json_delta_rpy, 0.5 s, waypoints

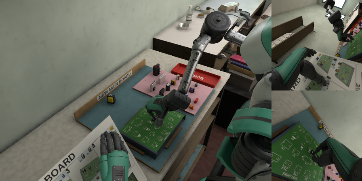R 438 44 87, 4 -26 -96, 100 -2 5, 1, tips 16 35 124, 16 59 125, 7 45 62, -10 43 56, -22 41 51. L 396 363 218, 74 -34 -58, -26 66 -71, 96, tips 15 12 123, 21 -106 124, 4 -106 125, -13 -107 122, -28 -104 102. Base. Camera 106 604 765, 48 -61 -63, -80 -60 -3

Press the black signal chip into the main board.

{"right": {"position": {"x": 0.2, "y": 0.2, "z": 1.4}, "rotation": {"roll": 0.1, "pitch": -0.1, "yaw": 0.0}, "grip": 0.00, "thumb": {"thumb_x": 2.0, "thumb_y": 15.8, "thumb_z": -5.9}, "index": {"index_x": 1.8, "index_y": -15.8, "index_z": -5.9}, "middle": {"middle_x": 0.0, "middle_y": 0.0, "middle_z": -0.1}, "ring": {"ring_x": -0.2, "ring_y": -0.2, "ring_z": 0.0}, "little": {"little_x": 0.4, "little_y": 0.0, "little_z": 0.1}}, "left": {"position": {"x": 0.7, "y": 0.0, "z": 1.2}, "rotation": {"roll": 0.0, "pitch": 0.1, "yaw": 0.4}}}
